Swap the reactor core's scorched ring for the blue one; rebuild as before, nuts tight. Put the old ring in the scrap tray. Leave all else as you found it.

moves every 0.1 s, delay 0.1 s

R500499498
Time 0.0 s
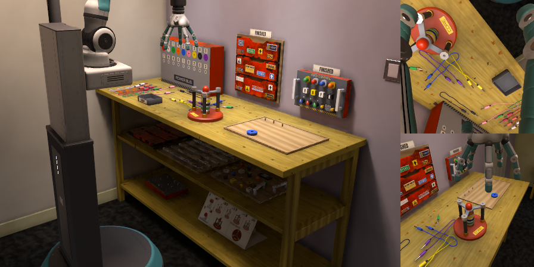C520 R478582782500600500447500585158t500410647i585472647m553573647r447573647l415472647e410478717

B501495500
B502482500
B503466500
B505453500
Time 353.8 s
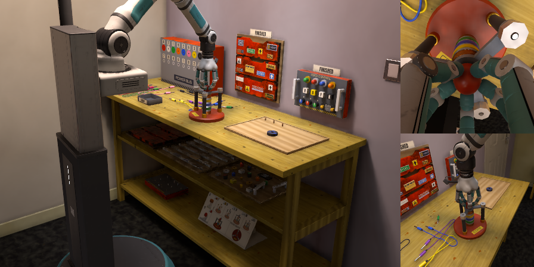C520 R514635787500600500514500401026t500479645i519493644m512517645r487517645l480493645e461506730

R499507498t500515491i486504493m485481485r511483489l521508487
R499510498t500517489i482505491m483478482r514481486l525509484
R499512498t500520487i479506488m482476479r516478483l528510480
R499514498t500519488i474508483m483475480r517477482l529510480
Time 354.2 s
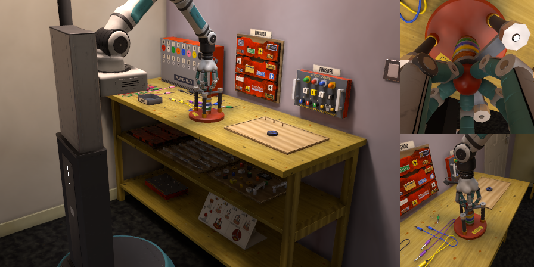C520 R514636787501600500514500401026t500480645i519494644m512517645r487517645l480493645e461507730

R499516498t500520487i473509481m482474478r518476480l530510478
R499513498t500521487i472509480m481473477r519475479l531510477
R499510498t500521486i471509479m480472476r519474478l532511476
R499507498t500522486m480472475r519474477l533511476
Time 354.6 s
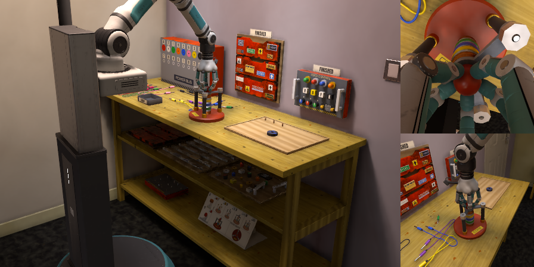C520 R514636787501600501514500401025t500481644i518494643m512517645r487517644l480494645e461507730

R499503498
R499500498
R499498498
R499497498
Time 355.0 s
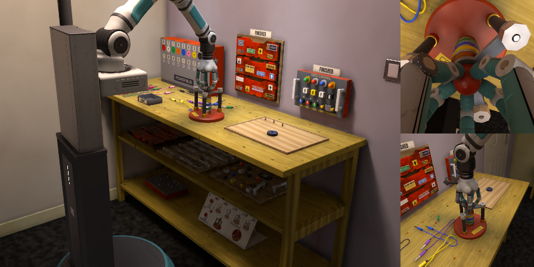C520 R514636787501600500514500401025t500481644i518494643m512517645r487517644l480494645e461507730

Rt500519488i473509482m482475479r517476481l530510479
Rt500515491i478507487m485479484r514481486l524508484
Rt500518489i476508484m483477481r516478483l527509481
Rt500515492i480507488m486481486r513482487l523508486
Rt500505497i493502496m495493496r505493496l508503496
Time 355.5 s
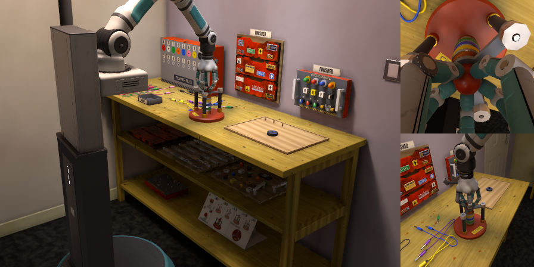C520 R514636787500600500514500401025t500480644i519494644m512517645r487517645l481493645e461506730

Rt500500499i500500501m500501500r499500500l499500500
Rt500499500i501500500
Rm500500499r500500499
Rt500499499i501500499m500500499r500501499l500500499
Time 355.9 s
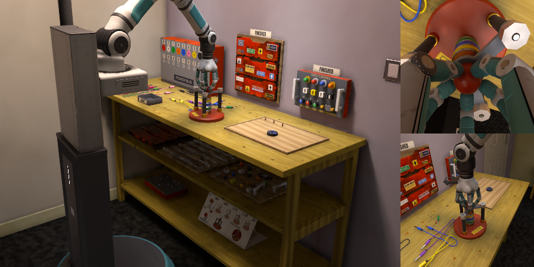C520 R514636787500600500514500401029t500479645i520494644m513519646r486518645l479493646e461506730

Rt500497500i502499500m502502500r499502500l498499500
Rt500492500i508497500m505507500r496506500l491497500
Rt500490502i511496502m506508501r495508502l490497501
Ri509497502
Rt500495501r497504501
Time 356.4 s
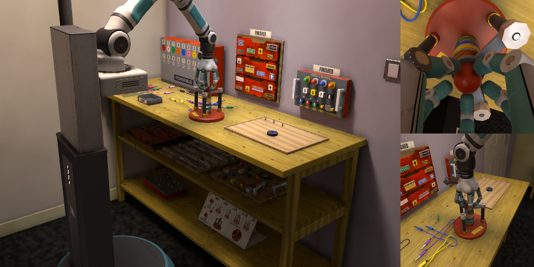C520 R513636786500600500514500401042t500471645i527491644m517524646r483523645l472491646e461506730

hold
Rr499501500
R500498499l499500500
hold
hold
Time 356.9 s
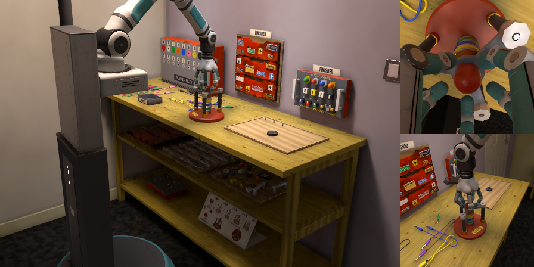C520 R514636787500600500514500401051t500466646i532490646m519527646r480527646l468490646e461506730

R499497498
R499493498
R499488499
R500481499
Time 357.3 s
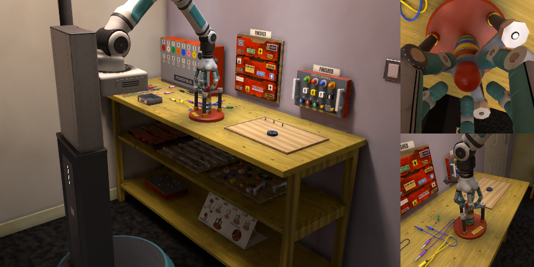C520 R513635786500600500514500401051t500466646i532490646m519527646r480527646l468490646e460506729

R500476498
R500478498
R500483499
R500491499
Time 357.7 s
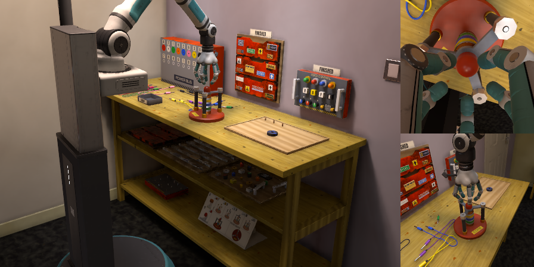C520 R513626786500600500514500401051t500466646i532490646m519527646r480527646l468490646e458502727

hold
hold
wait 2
Rt500497501i505499502m502503501r498503501l496498502
Rt500484505i521493505m510513505r490514505l480493505
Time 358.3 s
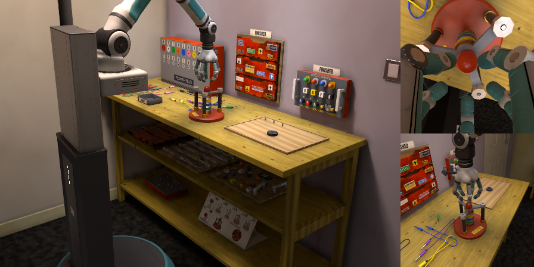C520 R514624787500600500514500401051t500466646i532490646m519527646r480527646l468490646e457501726

Rt500465505i548484502m521529505r479528505l452484501
Rt500456501i567478487m526535501r475535501l433478487
Rt500462496m524533495r476533495
Rt500477495
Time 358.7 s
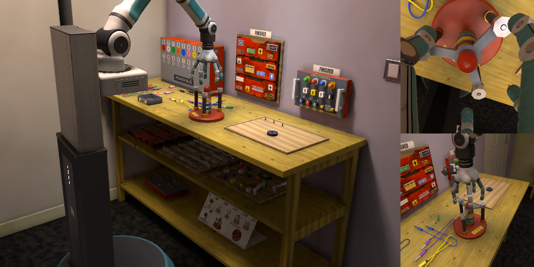C520 R514624787500600500514500401129t500426651i588471646m542558651r458558651l412471646e457501726

Ri513496491l487496491
Ri511497491l490497491
Rr499501500l492498493
R500497497t500508500m498497500r502497500
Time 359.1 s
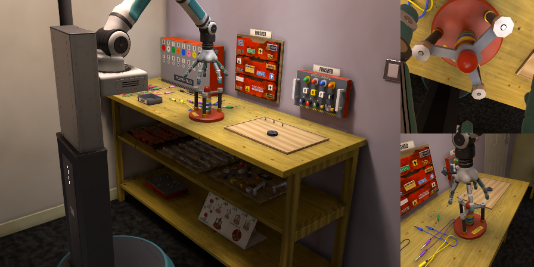C520 R514624787500600500514500401158t500410647i610464632m553573647r447573646l391464632e457501726

R502495496t500512500m496494500r505493500
R508494491500499500500t500511500m494492500r506491500
R515494485t500508500m494492500r506492500
R523494477500498500500t500506500m494492500r506492500
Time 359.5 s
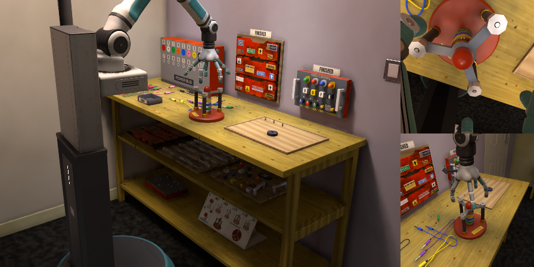C520 R516623784500600500515500401143t500422647i613464629m547565647r453565647l388464629e457501725

R529494471500497500500t500505500m494491500r506492500
R533495467500497500500t500505500m494491500r507491500
R535497466500498500500t500505500m493491500r507491500
R536498465500498500500t500506500m493491500r507491500
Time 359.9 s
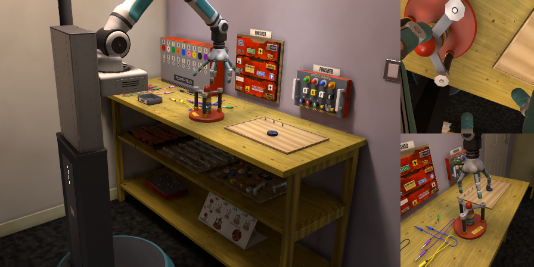C520 R529621772500600500518500402121t500429647i613464629m540555647r460555647l388464629e462500720

R536498464500497499500t500507500m493491500r507491500
R536498464500497499500t500508500m494491500r506492500
R536498465500497500500t500508499m497496500r503496500
R536499465500497500500t500508500m498497500r502497500
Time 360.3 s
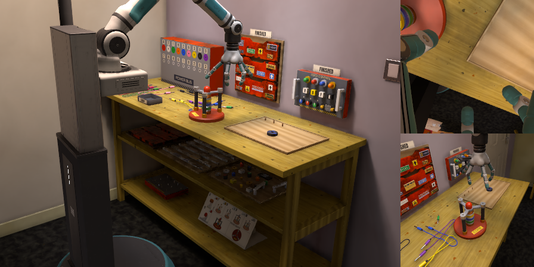C520 R544620758500600500522500403098t500438647i613464629m532544647r468544647l388464629e469502714

R536500464t500508500r501498500
R536502464500498499500t500502500i499500500m497496500r503496500
R536504465500497500500t500512498i496501504m492489498r508489498l504501504
R536506466500496500500t500502500i501500500m500500499r500500499l499500500
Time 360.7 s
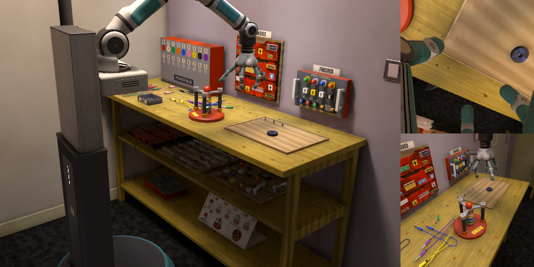C520 R560621743500600500526500403088t500446647i612464630m530541647r470541647l388464629e477507709

R535509466500497499500m502503500r498503500
R534514466499497499500
R532519468499497500500i501499499
R529526471500496500500l498499498
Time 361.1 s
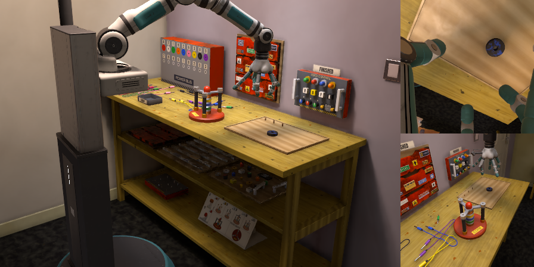C520 R575626729499600500531500405087t500448647i612464630m530542646r470542646l388464631e486516703

R526531474500496499500
R521536479500497499500
R515540485500497499500l500500499
R509539490500497499500
